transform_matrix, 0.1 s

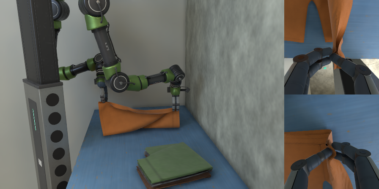R 550 -267 929, 0 -1 -100, -64 -77 0, 0, tips 0 -7 142, 12 8 144, -12 8 144. L 209 -29 996, 1 -4 -100, -62 -78 3, 0, tips 0 5 141, 12 -7 144, -12 -8 145. Base. Camera -546 -1357 1408, 60 76 -24, 78 -62 -3
right matrix: 0.771 -0.637 0.002 0.550 -0.637 -0.771 -0.006 -0.267 0.005 0.003 -1.000 0.929; gripper: 0.000; thumb: 0.000 -0.007 0.142; index: 0.012 0.008 0.144; middle: -0.012 0.008 0.144
left matrix: 0.783 -0.621 0.013 0.209 -0.620 -0.783 -0.043 -0.029 0.037 0.026 -0.999 0.996; gripper: 0.000; thumb: 0.000 0.005 0.141; index: 0.012 -0.007 0.144; middle: -0.012 -0.008 0.145
base: 0.000 0.000 0.000

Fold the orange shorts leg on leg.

right matrix: 0.771 -0.637 0.010 0.566 -0.637 -0.771 -0.006 -0.248 0.011 -0.002 -1.000 0.935; thumb: 0.000 0.015 0.128; index: 0.012 -0.011 0.135; middle: -0.012 -0.011 0.134
left matrix: 0.787 -0.615 0.047 0.238 -0.615 -0.789 -0.017 0.005 0.048 -0.016 -0.999 1.005; thumb: 0.000 -0.016 0.128; index: 0.012 0.012 0.134; middle: -0.012 0.013 0.134
